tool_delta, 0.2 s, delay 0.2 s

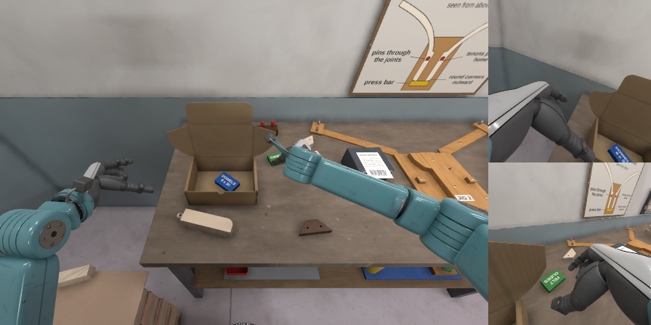R 126 485 465, -36 81 47, 77 -2 63, 43, tips 15 7 124, 15 86 126, 6 44 74. L -259 402 322, 61 57 55, 67 0 -74, 72, tips 15 12 123, 16 -106 124, 6 -44 75. Base. Head 0 48. Camera 1383, 0 74 67, 100 0 0

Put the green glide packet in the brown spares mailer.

R516553545490521514501t500501500i500500500m500500500 L500500500500500500499t500500500i500500500m500500500 B500500500
